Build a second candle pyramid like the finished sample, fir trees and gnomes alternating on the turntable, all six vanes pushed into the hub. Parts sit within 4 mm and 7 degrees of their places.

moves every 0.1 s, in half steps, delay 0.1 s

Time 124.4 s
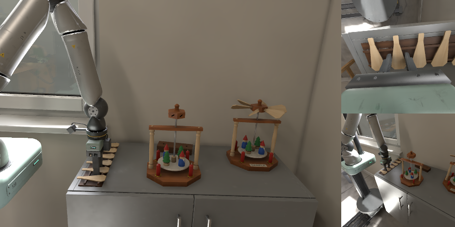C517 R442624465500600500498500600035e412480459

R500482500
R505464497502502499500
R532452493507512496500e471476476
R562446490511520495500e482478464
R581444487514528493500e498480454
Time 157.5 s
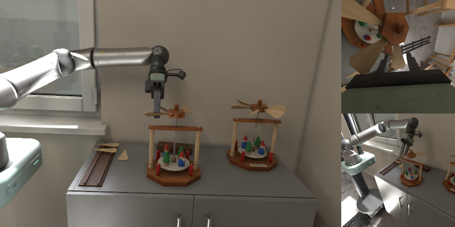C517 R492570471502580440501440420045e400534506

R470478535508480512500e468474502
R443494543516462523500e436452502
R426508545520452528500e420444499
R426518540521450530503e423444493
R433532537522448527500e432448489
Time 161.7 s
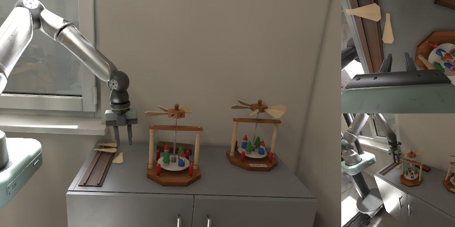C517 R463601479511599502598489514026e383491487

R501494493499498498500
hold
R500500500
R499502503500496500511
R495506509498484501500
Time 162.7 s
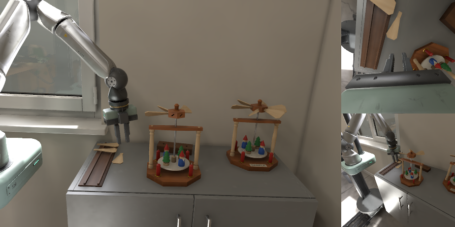C517 R461601480509600505586490550036e386486481

R485524534495438504500
R485524534495438504518
R487524533495438503500
R487524533495438503518
R487528533495438503500e511518513
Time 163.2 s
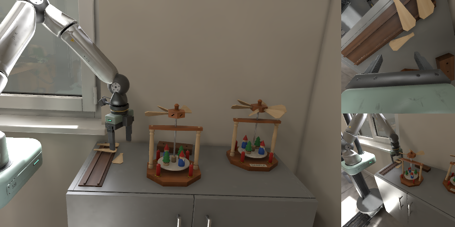C517 R458608490502600503543496590086e390488483

R489534528495444503500
R493536517496466502500
R498534505500488500500
R501520502
R500506500
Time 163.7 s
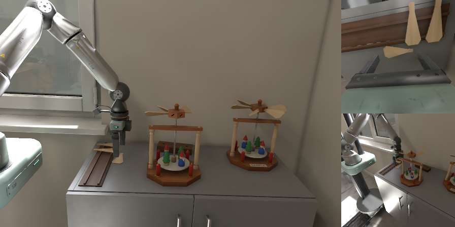C517 R455617496500600500504500600104e393493486

hold
hold
R500514500
R500528500
R501532502
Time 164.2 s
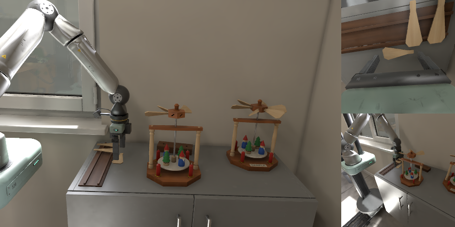C517 R455620496500600500504500600104e394494487

R501526502
R500516500498500501500
R500506500498500501485
hold
hold
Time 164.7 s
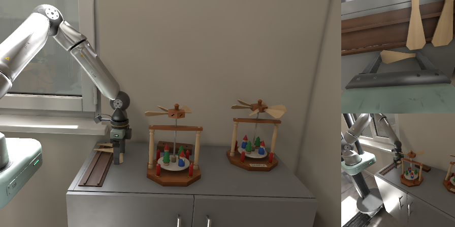C517 R455625496500600499504501600093e397497489

hold
R500498500
R500484500
R497470499500496500500
R490468494500476500500e485474483
R484474490500454500500e489470477
R480482487500442500500e497468470
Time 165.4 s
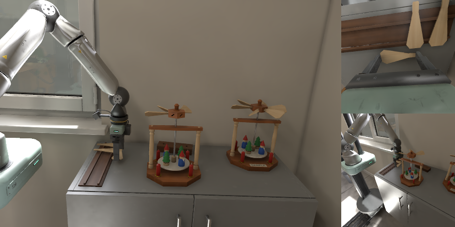C517 R454620495500600500496500600093e395494486

R478490486500438500500e503472470
R478494486500436500500e506474471
R478494486500436500500
R478494486500438500500
R480494487500438500500
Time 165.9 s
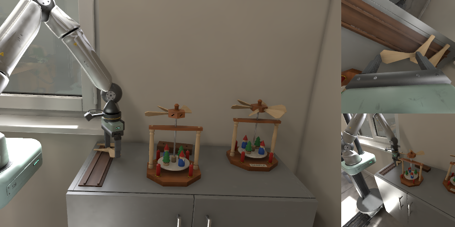C517 R448616492500600500441500581093e395486478

R480494487500436500500
R478494486498436501500
R478492486500438500500e499482476
R478496486500438500500
R481510489500444500500
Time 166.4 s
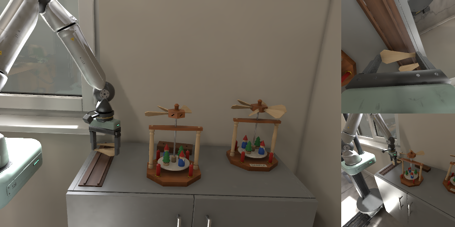C517 R442615488500600500405500532093e397480470

R486526489500454500500
R492534493500474500500
R496536497
R498524501
R501506502500500500500
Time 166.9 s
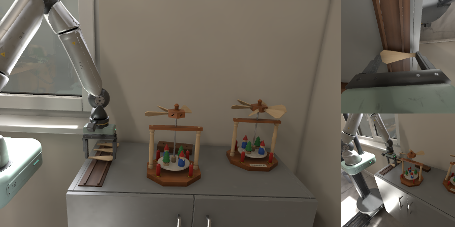C517 R439621486500600500400500498093e403481469

hold
hold
R500502500500500500510
hold
R500500500
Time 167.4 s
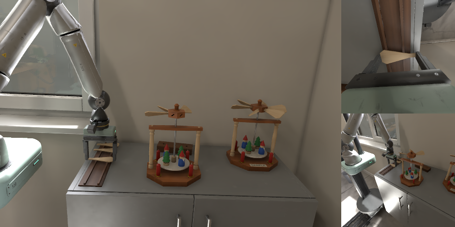C517 R439622486500600500400500498103e403482469

hold
R500496500
R500480500500502500500
R500462500500508500490
R500464500500532500500
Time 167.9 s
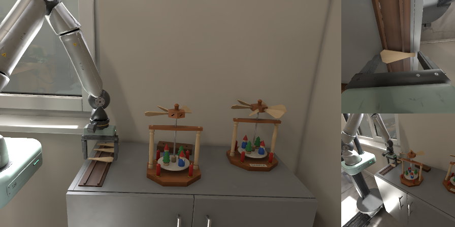C517 R439620486500600500400500498103e402481468

R502478499500554500482
R503488501500564500500e473502513
R503492501500566500490e476506519
R504494500500566500500e479506517
R504494500500566500491
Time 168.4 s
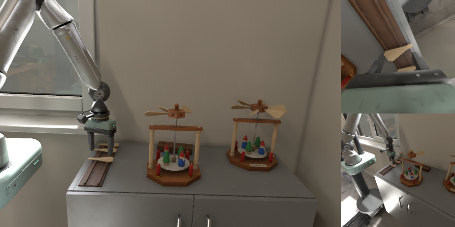C517 R440614486500600500411500545074e394479469

R503494501500566500500
R502494499500564500491
R504494498500564500500
R503494501500566500491e477510520
R503496501500566500500
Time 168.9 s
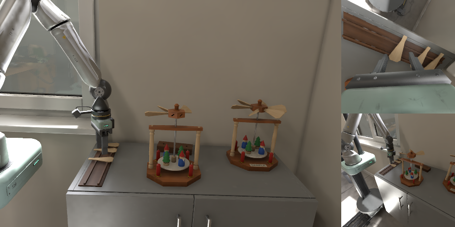C517 R441612486500600500455500589056e389480473

R503502501500560500500
R503518501500540500500
R500532500500518500500
R502524499
hold
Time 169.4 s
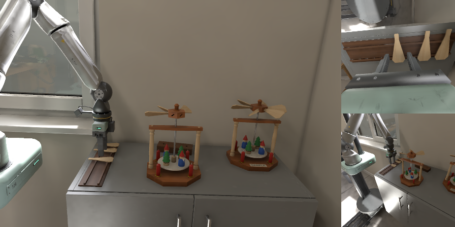C517 R441616486500600500498500600047e388484479

R500500500500500500500
hold
R498504501
R498514501
R500526500
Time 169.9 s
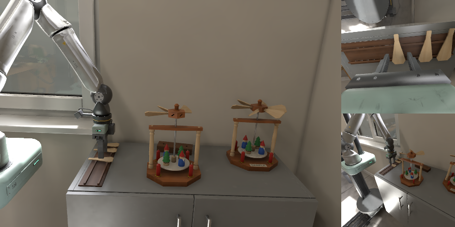C517 R441617486500600500498500600047e388485479

R502530499e516518514
R500526500e513516514
R500516500e510508506
R500506500e505504502
R500502500e501502502
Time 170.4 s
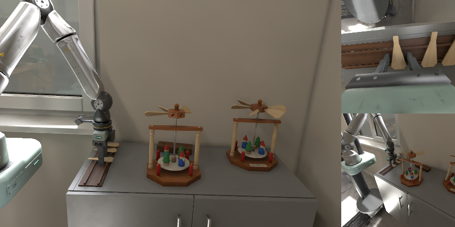C517 R441623486500600500498500600047e392489482

Re501500502
hold
R500500500500500500460
R500500500500500500460
R500500500500500500460
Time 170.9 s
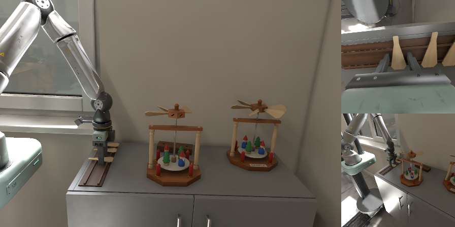C517 R441624486500600500498500600036e392489483

R500500500500500500490
R500498500500500500490
R502484499500500500490
R504468494502502499500
R515458477506508499500
R533452457508514498500
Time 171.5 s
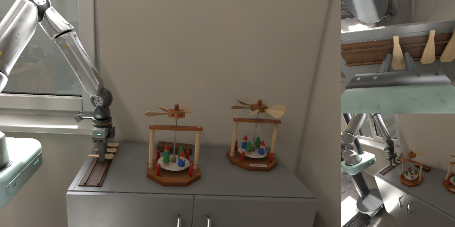C517 R442619485501600501500499600034e391486481

R546454440512520497500e520466446
R552458433513524496500
R556460428515526495500
R559460429515526495500
R559458429515526495500
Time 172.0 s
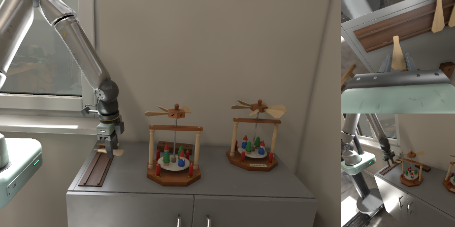C517 R456607467506599513520486597034e397477465

R563458434515528495500
R569456442514528493500e521490465
R577454452514528493500e519496475
R584452463514528491500e520500481
R591452473514528489500e521504488
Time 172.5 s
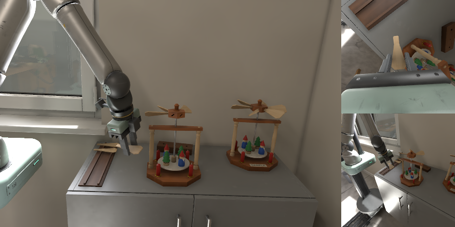C517 R475594451517596524544471585034e404473452

R592452488514526489500
R594452496513526489500
R596454500510528488500
R596454505512526488500
R596454505512526488500e527518514
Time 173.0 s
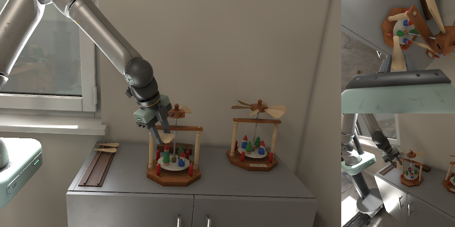C517 R501581449533590529560456567034e410475451

R594454505512526488500e526520516
R584456512510524488500e520518515
R568462520508522489500e513514514
R531478527505514493500e497504512
R496494529503504496500e485496510
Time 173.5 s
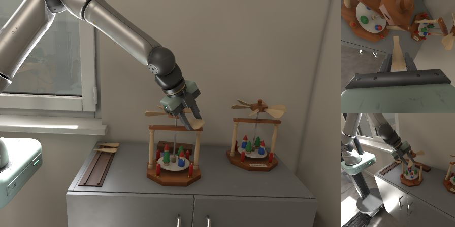C517 R523569452548583528568444548034e416480455

R489498519
hold
hold
hold
R497502504
R495502507499502498500
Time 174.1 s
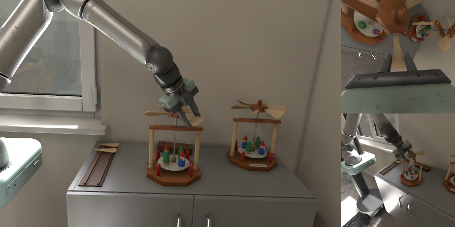C517 R522569455549582529568443547034e414480457

R493500508
R495498507
R496500506
R495500507
R495500504
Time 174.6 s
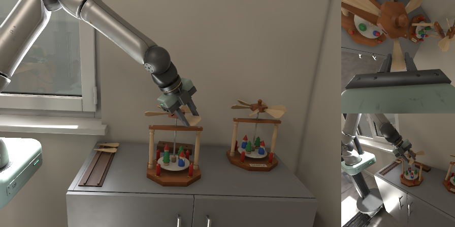C517 R521569457550582528568443547034e413479457

hold
R500500500
hold
hold
hold
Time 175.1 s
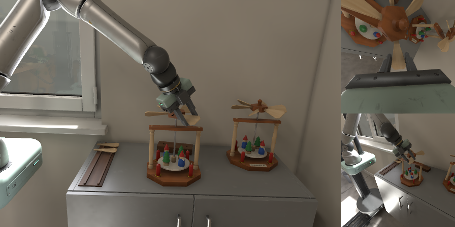C517 R520569458550582528568443547034e412479457

R498502505
R495502509500498500500
R494500510
R495500507
hold
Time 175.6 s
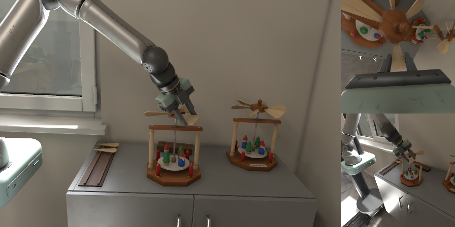C517 R519569460550582528567443547034e411478457

hold
hold
R500500500500500500510
hold
hold
hold
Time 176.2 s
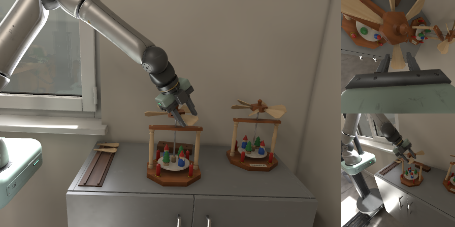C517 R519569460550582528567443547044e411478457

R495492498
R486478494
R461472497497494504500
R430478507495486507500
R409486518491480509500e435466476
